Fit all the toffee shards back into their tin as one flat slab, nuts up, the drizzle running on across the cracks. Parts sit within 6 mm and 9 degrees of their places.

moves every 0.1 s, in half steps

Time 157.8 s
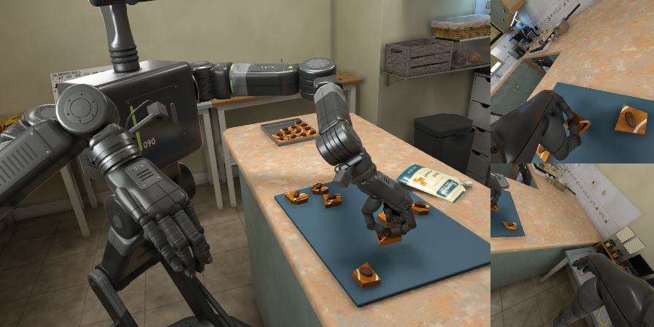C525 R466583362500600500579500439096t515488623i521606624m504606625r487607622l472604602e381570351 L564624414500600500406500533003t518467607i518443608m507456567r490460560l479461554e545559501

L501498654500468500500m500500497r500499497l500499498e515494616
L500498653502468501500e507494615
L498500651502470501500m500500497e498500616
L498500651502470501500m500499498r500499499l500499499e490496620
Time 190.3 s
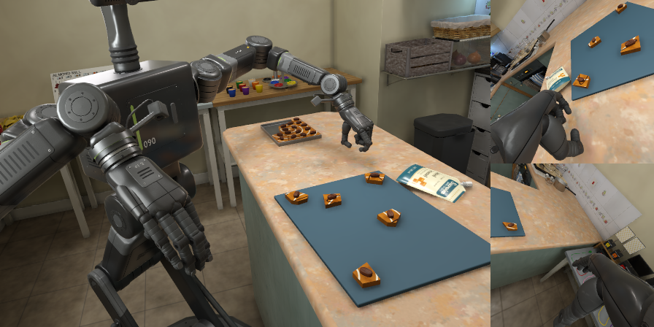C525 R466583362500600500579500439096t515488623i521606624m504606625r487607622l472604602e381570351 L578626520500600500447500585018t517476606i517430608m506456574r490460566l479460559e510553587

L515498406498574499500
L515498407498574499500
L513502407500572500500
L511506410501570498500
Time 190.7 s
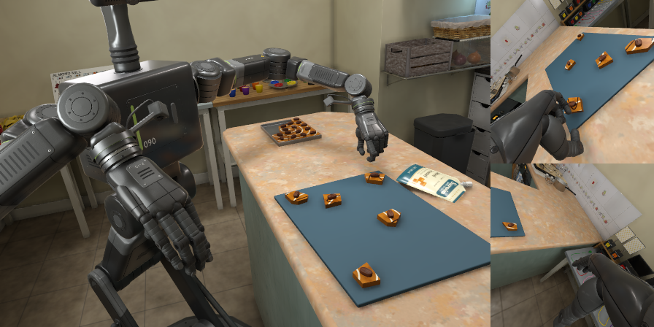C525 R466583362500600500579500439096t515488623i521606624m504606625r487607622l472604602e381570351 L581626503500600500493500600018t517476606i517430608m506456574r490460566l479460559e524562575

L509512418500562500500e566532413
L507514434500552500500e552524421
L504516459501534498500
L502518477501520498500
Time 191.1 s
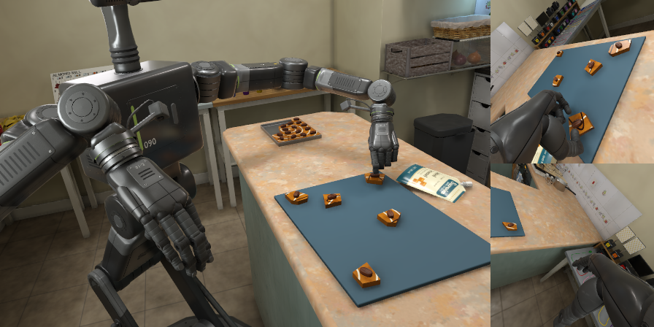C525 R466583362500600500579500439096t515488623i521606624m504606625r487607622l472604602e381570351 L583629489500600500528501596018t517476606i517430608m506456574r490460566l479460559e535568560

L500514494
hold
L497500501
hold
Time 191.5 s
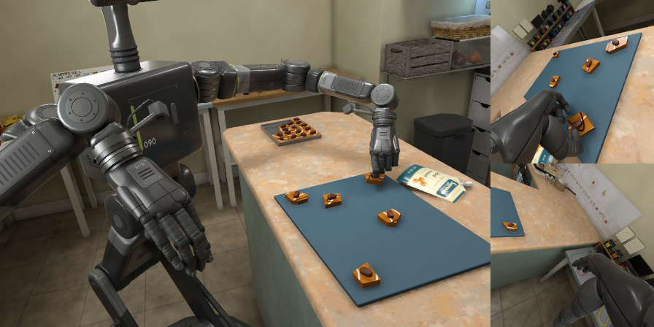C525 R466583362500600500579500439096t515488623i521606624m504606625r487607622l472604602e381570351 L583631489500600500531500595018t517476606i517430608m506456574r490460566l479460559e536569558

hold
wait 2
L497498503
hold
hold
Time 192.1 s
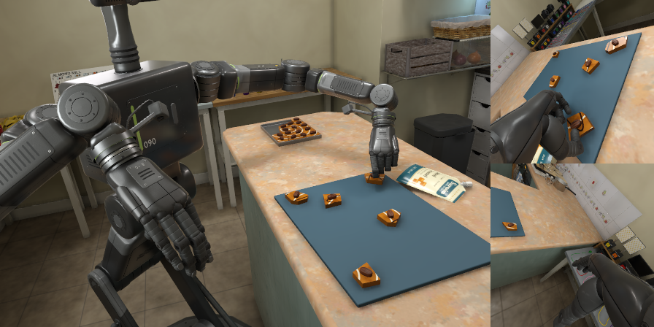C525 R466583362500600500579500439096t515488623i521606624m504606625r487607622l472604602e381570351 L583631489500600500531500595018t517476606i517430608m506456574r490460566l479460559e535569559

hold
L500506500t500497500i500503500
L501514503t500495500i500505500
L501516503i500505500
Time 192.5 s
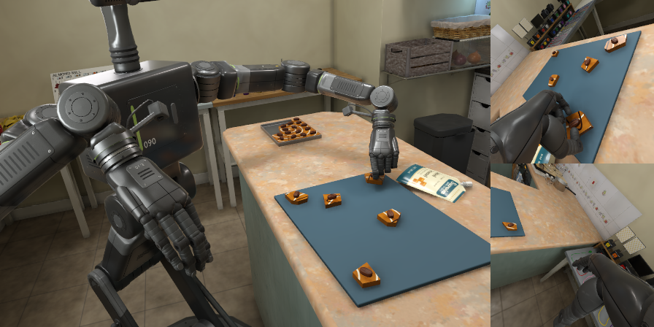C525 R466583362500600500579500439096t515488623i521606624m504606625r487607622l472604602e381570351 L583633489500600500531500595013t517473606i517433608m506456574r490460566l479460559e536569558

Li500505500
Li501505500
Lt501498500i501505500
L498498499t501497500i501505500
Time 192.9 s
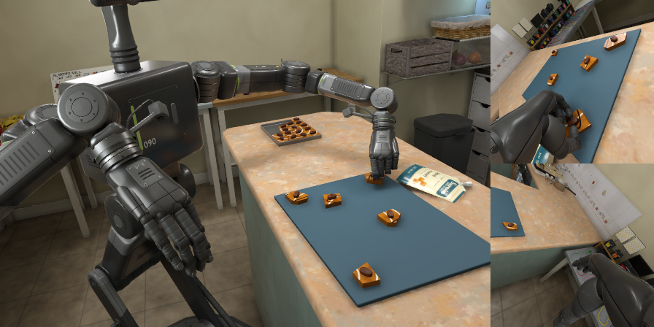C525 R466583362500600500579500439096t515488623i521606624m504606625r487607622l472604602e381570351 L583633489500600500531500595007t518470607i518439608m506456574r490460566l479460559e536570558

Lt500496500i500505500
Lt500496500i500505500
Lt500497500i501505500
Lt500499498i500502498
L500492500t501496497i501505496m500500497r500500498l500500498
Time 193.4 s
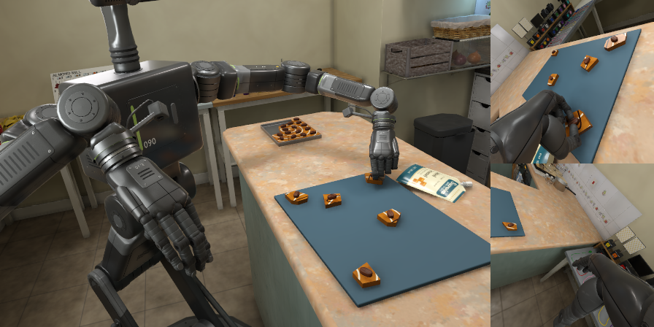C525 R466583362500600500579500439096t515488623i521606624m504606625r487607622l472604602e381570351 L583633489500600500531500595003t518468607i519443609m506457574r490460566l479460559e536570558

L500482500t501493496i501507495r500500497
L500468511500492500500m500500497r500500497l501500497
L503460533500478500500t500492496i502509496m500500497r500500497
L506460564500460500500m500500497r500500497l501499498
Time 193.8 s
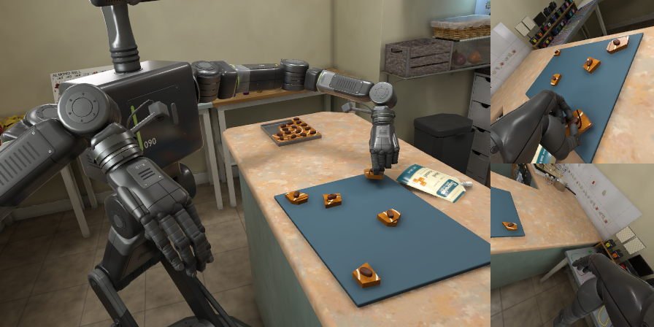C525 R466583362500600500579500439096t515488623i521606624m504606625r487607622l472604602e381570351 L584629491500600500526500597002t518467607i518443608m507456570r490460562l479460556e534568561

L508466588500446500500m500500497r500500497l500500498
L508478605500436500500
L509488610498434499500i501509495m500500497r500499497l500500498
L508496613500432500500
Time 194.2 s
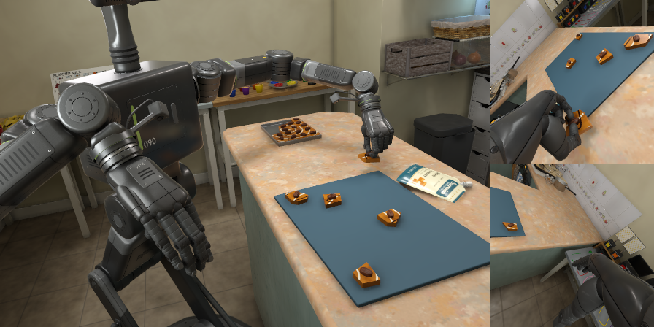C525 R466583362500600500579500439096t515488623i521606624m504606625r487607622l472604602e381570351 L586624510500600500487500599002t518467607i519443609m507456567r490460559l479460554e523561576

L506498613500432500500m500500497r500499498l500499498
L503498614500434500500
L498498616500434500500m500499498r499499498
L491498618500436500500l500499499e429460542
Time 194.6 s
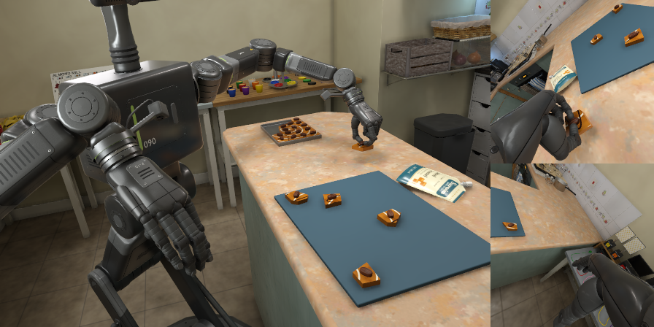C525 R466583362500600500579500439096t515488623i521606624m504606625r487607622l472604602e381570351 L587625533500600500445500583002t518467607i519443609m507456564r490459557l479459552e510553587

L483496617500436500500
L475498616500436500500r500498499
L466498617502436501500
L454498615502440501500
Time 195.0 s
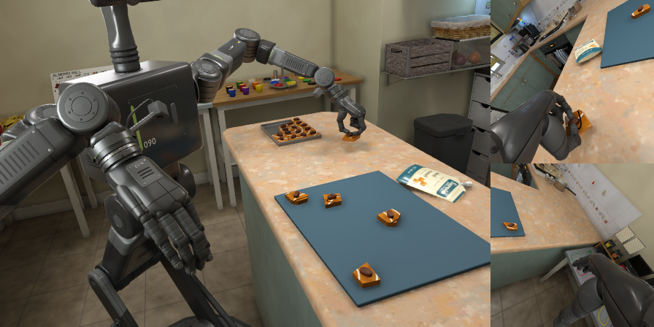C525 R466583362500600500579500439096t515488623i521606624m504606625r487607622l472604602e381570351 L582625555500600499415500553003t518467607i519443609m507455563r490457556l478458551e496543593

L441498615502442501500
L426498609500444500500
L414498603500448500500
L403496597500452500500
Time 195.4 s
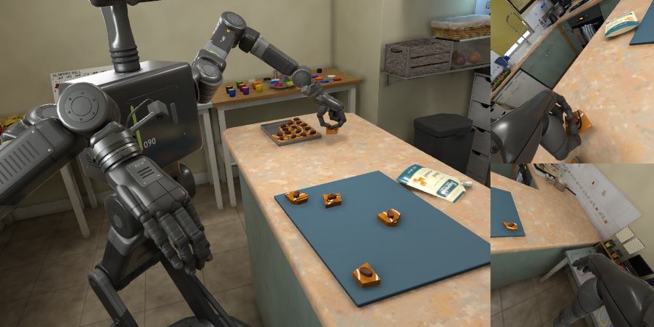C525 R466583362500600500579500439096t515488623i521606624m504606625r487607622l472604602e381570351 L569625577500600500402501518003t518467607i519443609m507455563r490457556l478458551e485529593

L395498589501458503500
L389498583501462503500
L383498576502468501500
L377498574500472500500e427472495
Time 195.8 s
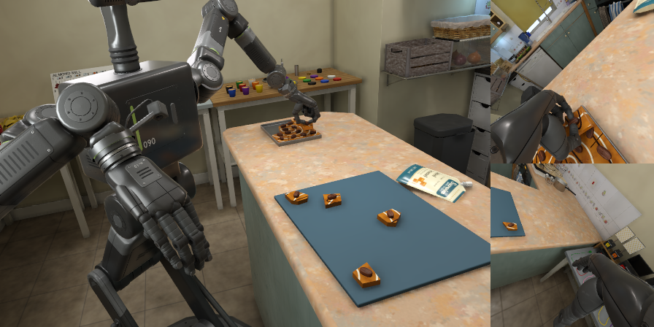C525 R466583362500600500579500439096t515488623i521606624m504606625r487607622l472604602e381570351 L548624594500600500400500492003t518467607i519443609m507455563r490457556l478458551e479513586

L375502569500476500500e393498512
L383508559500480500500e414500509
L397514550501486503500e473486492
L426516533499492502500e515484488
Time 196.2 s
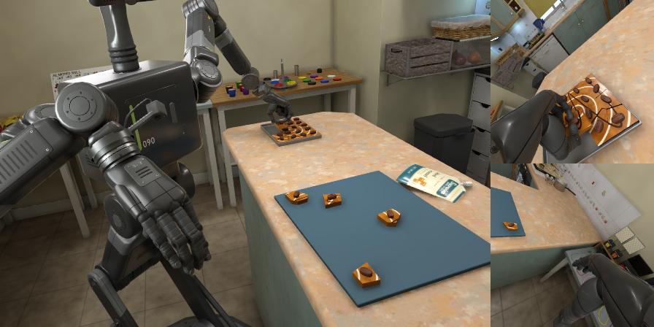C525 R465583363500600500579500439096t515488623i521606624m504606625r487607622l472604602e381570351 L524626606501600500402501479003t518467607i519443609m507455563r490457556l478458551e465511586

L460520517e527496495
L483516506e519504501
L495508502e510502502
hold
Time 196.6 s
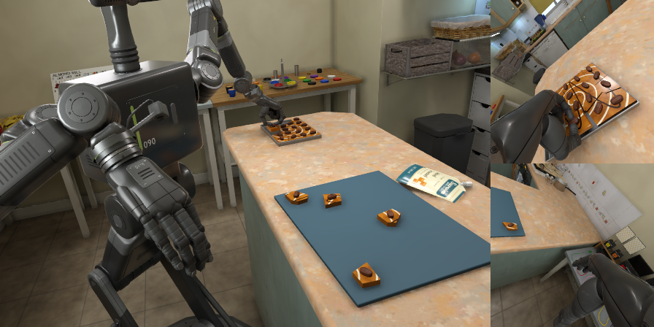C525 R466583362500600500579500439096t515488623i521606624m504606625r487607622l472604602e381570351 L519629609500600499403500477003t518467607i519443609m507455563r490457556l478458551e468511586

hold
hold
hold
hold
L501498496
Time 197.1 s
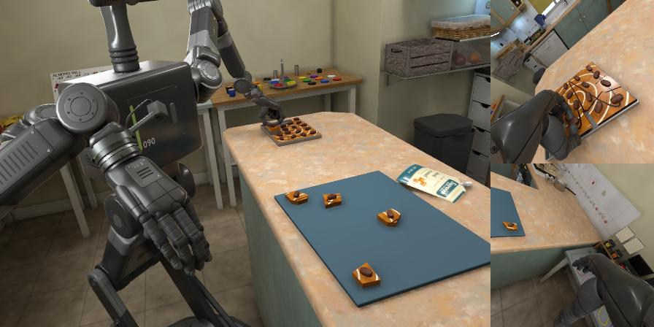C525 R466583362500600500579500439096t515488623i521606624m504606625r487607622l472604602e381570351 L519629609500600500403500477003t518467607i519443609m507455563r490457556l478458551e469511586

L504498495
hold
hold
hold
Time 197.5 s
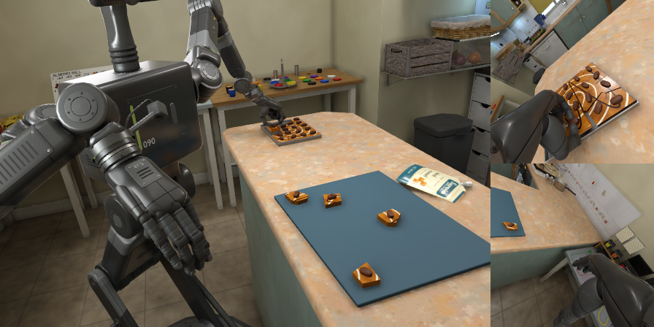C525 R466583362500600500579500439096t515488623i521606624m504606625r487607622l472604602e381570351 L519629609500600500403500477003t518467607i519443609m507455563r490457556l478458551e469511586

L501504498e508502501
L501510498502498501500e516506504
L500518500e526510505
L501518498e526512505
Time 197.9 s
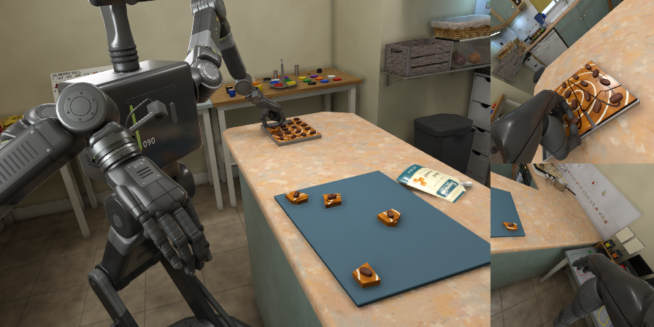C525 R466583362500600500579500439096t515488623i521606624m504606625r487607622l472604602e381570351 L519632609500600500403500476003t518467607i519443609m507455563r490457556l478458551e471512587

L503518497e524512504
L505512493
L503508492
L502504494
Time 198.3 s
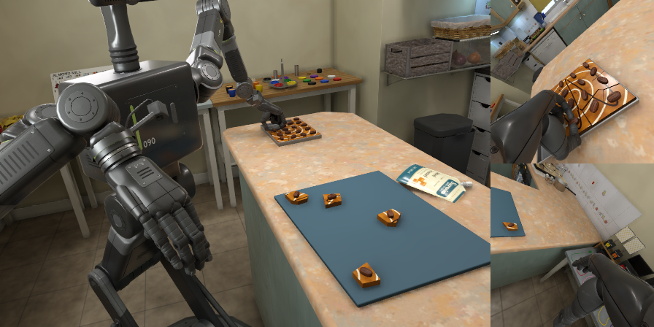C525 R466583362500600500579500439096t515488623i521606624m504606625r487607622l472604602e381570351 L519634608500600500403500476003t518467607i519443609m507455563r490457556l478458551e475514587

hold
hold
hold
L501500498t500496498i500505497
Lt500501500i500501500
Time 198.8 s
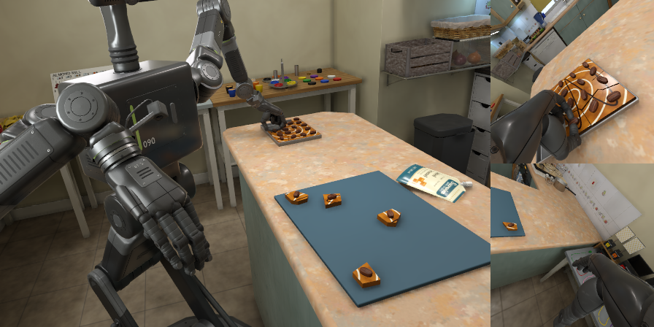C525 R466583362500600500579500439096t515488623i521606624m504606625r487607622l472604602e381570351 L520635608500600500403500476003t518467607i519443609m507455563r490457556l478458551e475514587

Li500499500
L501498498t500502500i500498500
L501496496t500503500i500497500
L501492496t500503500i500497500
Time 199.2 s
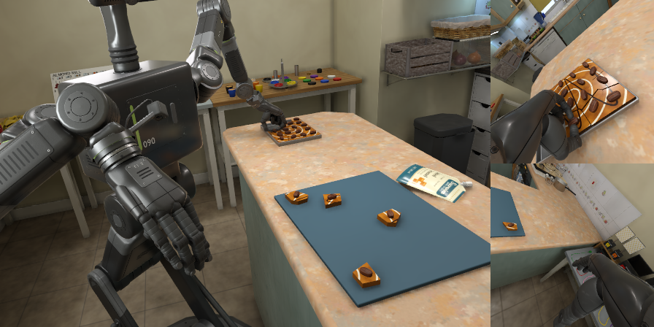C525 R466583362500600500579500439096t515488623i521606624m504606625r487607622l472604602e381570351 L520635608500600500403500476006t518469607i519441609m507455563r490457556l478458551e475514587

L501482498t499507500i499489499m500501504r500502504l501502502
L502470494t499507500i499488499m500500506l501502503e502476484
L515462476501508498500t499504500i498492500m500500506r500502507l500502506e516466474
L530462452501516498500i499498500m500500506l500501505e521466471
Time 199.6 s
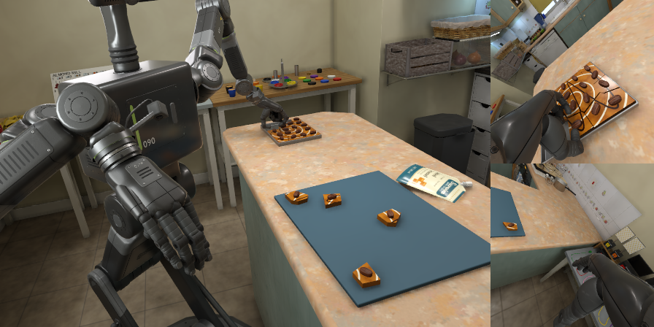C525 R466583362500600500579500439096t515488623i521606624m504606625r487607622l472604602e381570351 L520630607500600500403500477019t517477607i517429608m507456569r490459560l479460555e476510585

L553470419500528500500m500501505r500500504e519474477
L567478399500536500500r500500502l501500502
L577488383500544500500r500500502
L576496379500544500500l500500501
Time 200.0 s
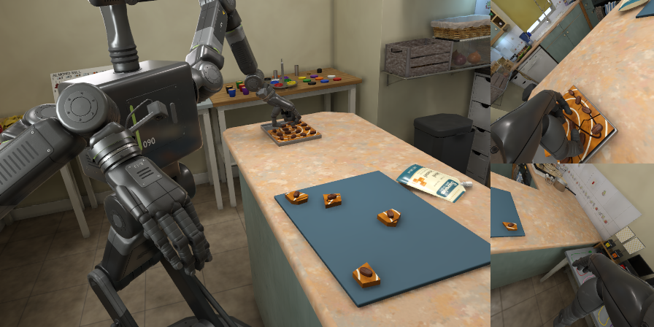C525 R466583362500600500579500439096t515488623i521606624m504606625r487607622l472604602e381570351 L532626590500600501400500499018t517476607i517429608m507457574r490459565l479461559e481506581

L577498377500544500500r500500501l500500501
L573500376499544502500
L571498375498546499500m500500501
L567498373498546499500
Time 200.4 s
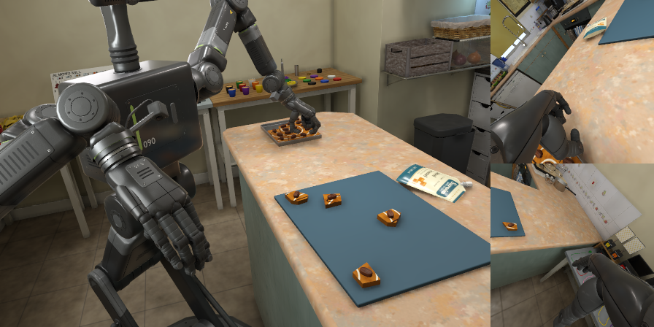C525 R466583362500600500579500439096t515488623i521606624m504606625r487607622l472604602e381570351 L546626567500600501404499529018t517476607i517430608m507457574r490459566l479461560e490508579

L564498372498546499500e542536509
L560498371500546500500e539548514
L557498367498546499500e538564524
L553498366498546499500e542580526
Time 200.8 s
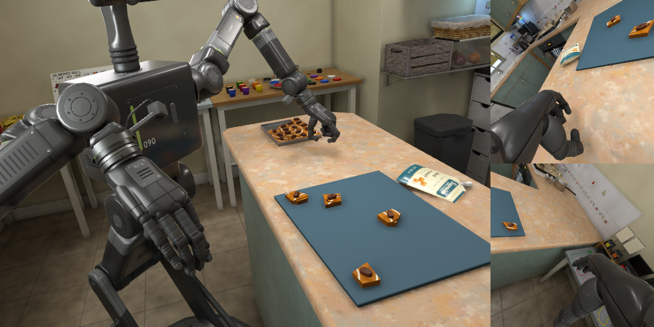C525 R466583362500600500579500439096t515488623i521606624m504606625r487607622l472604602e381570351 L558626542500600501417499556018t517476607i517430608m506457575r490459566l479461560e498517582

L546498363498548499500e549590522
L541498364501548498500e557600512
L535498364501546498500
L527498361500546500500
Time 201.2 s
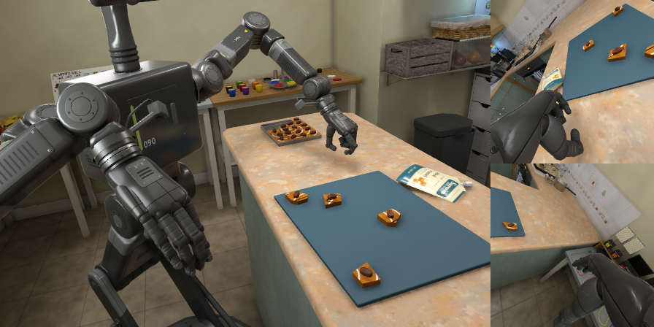C525 R466583362500600500579500439096t515488623i521606624m504606625r487607622l472604602e381570351 L566626517500600501439500579018t517476607i517430608m506457575r490459566l479461560e508535584

L519498360498548499500
L515498361498548499500
L506498360498548499500
L500500360500546500500
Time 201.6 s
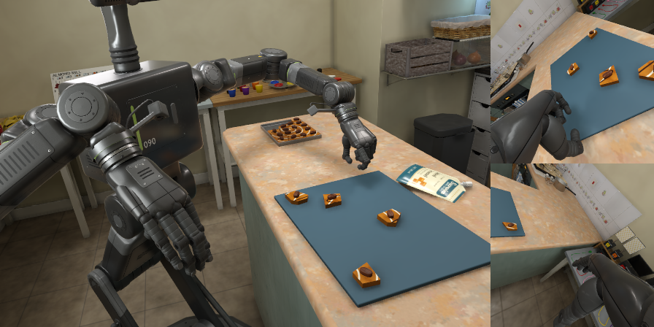C525 R466583362500600500579500439096t515488623i521606624m504606625r487607622l472604602e381570351 L570625490500600500467500594018t517476607i517430608m506457575r490459566l479461560e521565577

L493498357500548500500e563630385
L486498359500548500500e559594373
L479498358500548500500
L474500361500546500500
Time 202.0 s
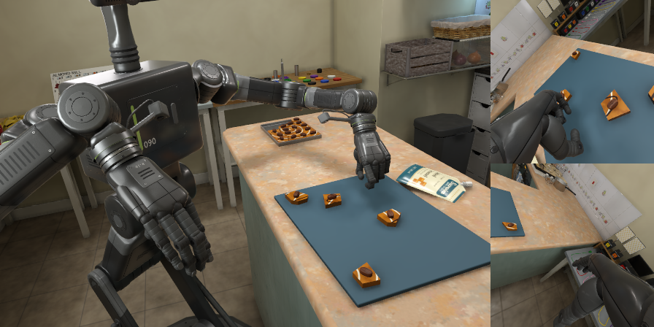C525 R466583362500600500579500439096t515488623i521606624m504606625r487607622l472604602e381570351 L568625463500600500498500600018t517476607i517430608m506457575r490459566l479461560e533586554

L470498361500546500500
L467498362498546499500
L463498363499546497500
L460498364498544499500
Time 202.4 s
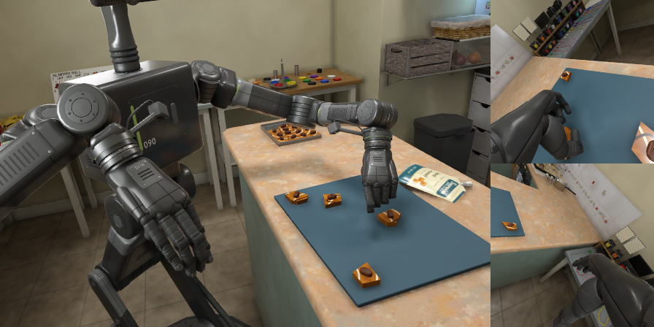C525 R466583362500600500579500439096t515488623i521606624m504606625r487607622l472604602e381570351 L562626437500600500528500596018t517476607i517430608m506457575r490459566l479461560e539592526

L456496365500544500500
L455496367500544500500
L454498370499542497500
L452504374498542499500e468456350
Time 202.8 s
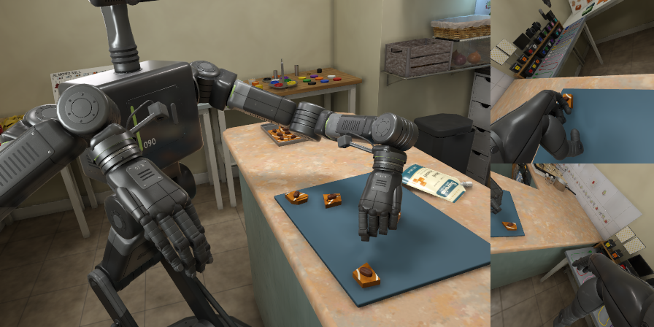C525 R466583362500600500579500439096t515488623i521606624m504606625r487607622l472604602e381570351 L554626410500600500555500583018t517476607i517430608m506457575r490459566l479461560e537589497

L458510389498536499500e460448360
L467516409498530499500
L479520446498518499500
L489520472498510499500
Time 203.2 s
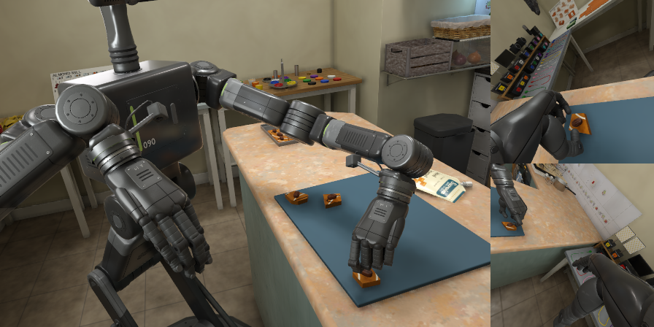C525 R466583361500600500579500439096t515488623i521606624m504606625r487607622l472604602e381570351 L547628391499600500571501570018t517476607i517430608m506457575r490459566l479461560e529580472

L498514495
hold
hold
hold
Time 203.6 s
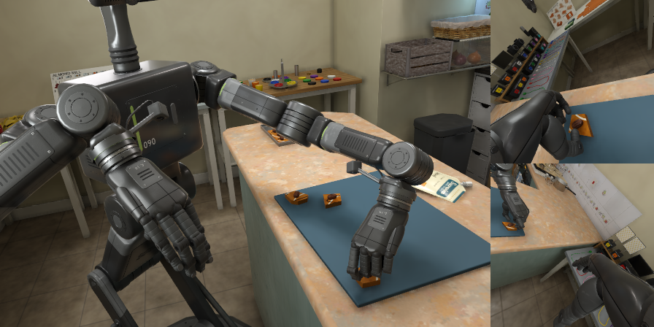C525 R466583362500600500579500439096t515488623i521606624m504606625r487607622l472604602e381570351 L547630391500600499572501569018t517476607i517430608m506457575r490459566l479461560e527580470

hold
hold
hold
L497498508
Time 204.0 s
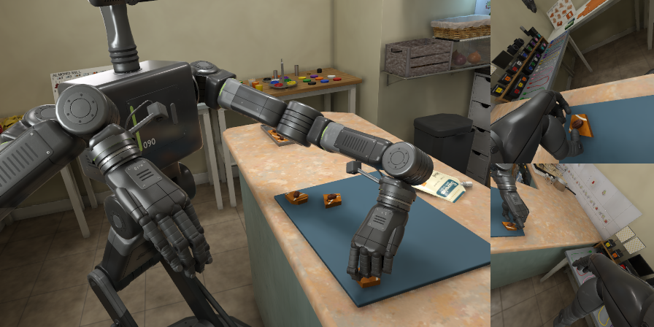C525 R466583362500600500579500439096t515488623i521606624m504606625r487607622l472604602e381570351 L547631390500600499572501569018t517476607i517430608m506457575r490459566l479461560e527580470

L497498509
hold
hold
hold
L501506503503500499500t500498500i500502500
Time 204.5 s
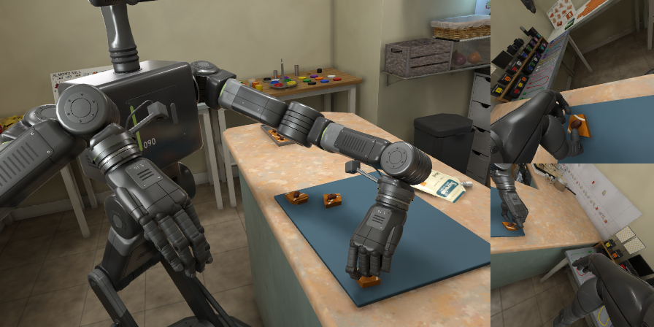C525 R466583362500600500579500439096t515488623i521606624m504606625r487607622l472604602e381570351 L547631391500600500572501569018t517476607i517430608m506457575r490459566l479461560e528581472

L503514503t501495500i501505500
L503516503i501505500
Li500505500
Li500505500
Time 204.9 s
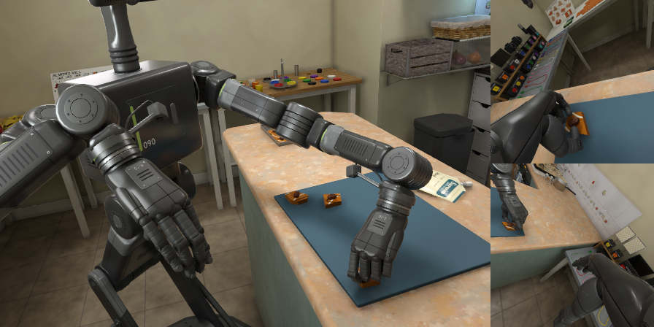C525 R466583362500600500579500439096t515488623i521606624m504606625r487607622l472604602e381570351 L547633391500600501572499569011t518472607i518435608m507457575r490459566l479461560e527581470

Lt500499500i501505500
Lt500498500i501505500
Lt500496500i501505500
Li500505500
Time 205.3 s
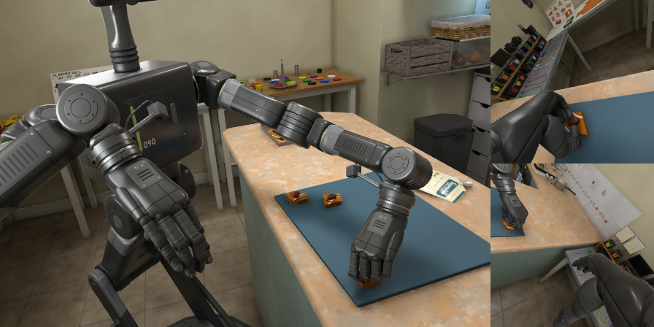C525 R466583362500600500579500439096t515488623i521606624m504606625r487607622l472604602e381570351 L547633391500600501572499569005t518469607i519441608m507457575r490459566l479461560e527581470

Lt500496500i500505500
Lt500500499i500501499
L499492504t500497497i501504497m500500498r500500499l500500499
L499480504t500494496i501506496m500500497r500500497l501500497
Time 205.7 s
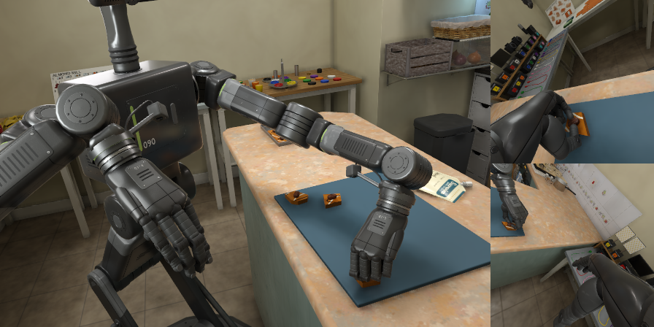C525 R466583362500600500579500439096t515488623i521606624m504606625r487607622l472604602e381570351 L547633391500600501572499569003t518468607i519443608m507457574r490459565l479461559e527581470

L504466518500496500500t501493496i502507496m500500497
L509454546498492499500t501492497i502509496m500500497r500500497l501499497
L518458585500484500500t500494497i501508496m500500497r500500497l501499497
L524468622499478502500t500495498i500507497m500500497e557538646
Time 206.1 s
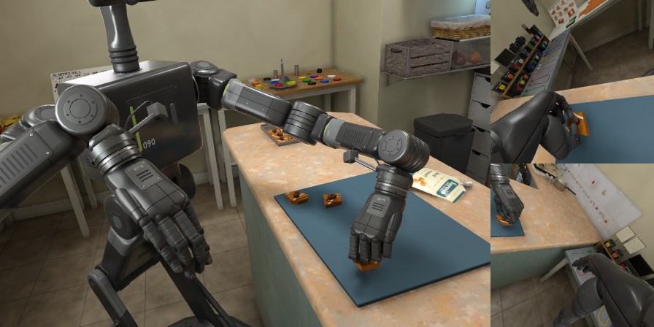C525 R466583361500600500579500439096t515488623i521606624m504606625r487607622l472604602e381570351 L549626398501600500569499573002t518467607i519443608m507457570r490459561l479460555e534584482

L527484642499474502500t500494497i501507496m500500497r500500497l500500498e545536661
L526492650499474502500t500493496i502508495m500500497l500500498e531530667
L524496649500474500500i502509495m500500497r500499497l500500498e515520659
L523498647500472500500m500500497l500499498e503510656
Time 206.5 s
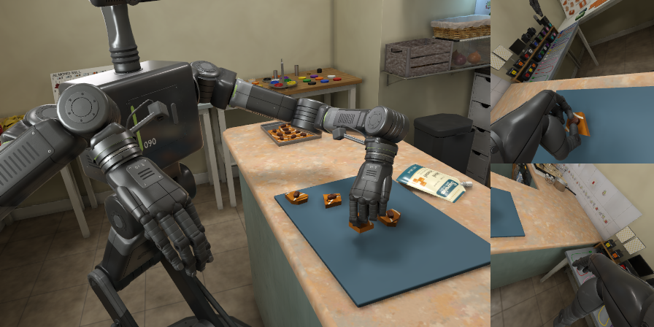C525 R466583362500600500579500439096t515488623i521606624m504606625r487607622l472604602e381570351 L554624426501600500555500584002t518467607i519443609m507457566r490459558l479460553e540590513

L522498649499472502500
L521498648499472502500m500499498r499499499
L520500650502474501500
L517500651502472501500m500499499l500499499
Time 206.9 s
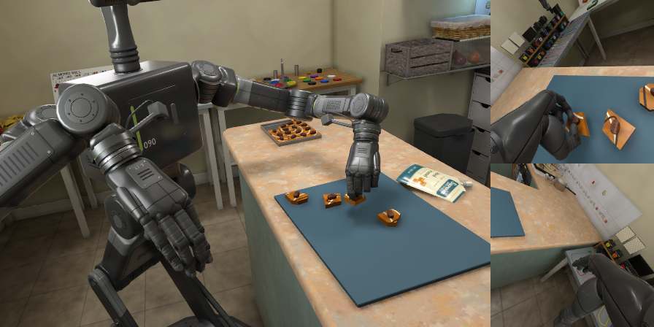C525 R466583362500600500579500439096t515488623i521606624m504606625r487607622l472604602e381570351 L558624454501600500538500593003t518467607i519443609m507456563r490458557l479459552e537588544

L514498648499472502500r500499499
L513498652500472500500
L509498650500472500500
L507498651502472501500
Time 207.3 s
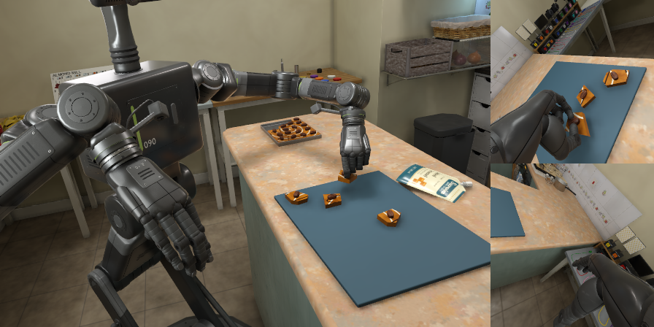C525 R466583362500600500579500439096t515488623i521606624m504606625r487607622l472604602e381570351 L561624483500600500520500598003t518467607i519443609m507455563r490457556l478458551e526575570

L503498650502472501500
L501498649502472501500e433330561
L498498651500472500500
L495496649500470500500
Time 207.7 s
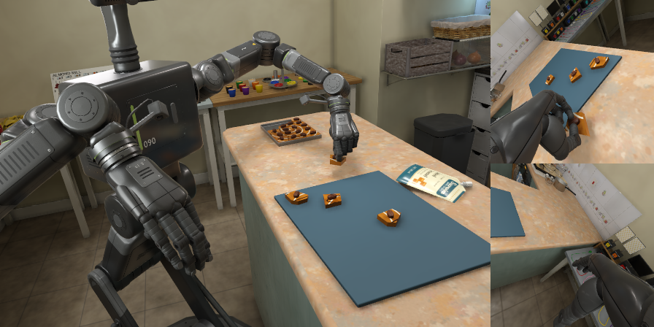C525 R466583362500600500579500439096t515488623i521606624m504606625r487607622l472604602e381570351 L561624512500600500502500600003t518467607i519443609m507455563r490457556l478458551e513545584

L490498650500470500500
L488498649502472501500e419458534
L484498648500472500500e414498543
L480498648499472502500e406520547
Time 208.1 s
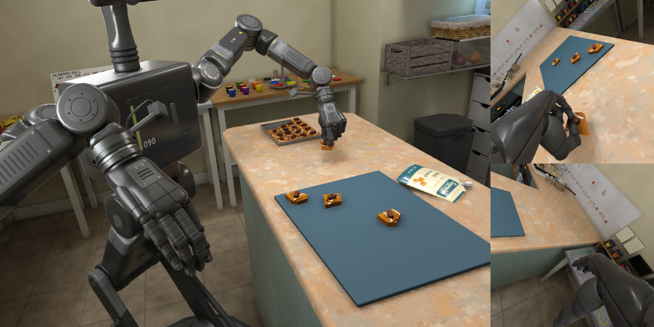C525 R466583362500600500579500439096t515488623i521606624m504606625r487607622l472604602e381570351 L559624540501600500483500598003t518467607i519443609m507455563r490457556l478458551e498535590

L476500649501472503500e405532544
L473502645501472503500e408536537
L469500642502472501500e414542530
L468500646502472501500e422538522
